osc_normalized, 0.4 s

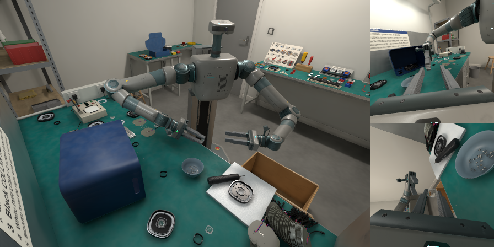R 454 -199 144, 37 83 -41, -17 -37 -91, 30. L 489 -55 171, -42 -91 -1, -91 42 0, 52. Base. Camera 1222 -497 825, -80 20 -57, 23 97 2

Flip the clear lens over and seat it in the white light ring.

[0.024, 0.180, 0.045, 0.181, -0.080, 0.002, 0.55, -0.017, -0.038, -0.003, 0.000, 0.000, 0.000, 0.18, 0.000, 0.000, 0.000]
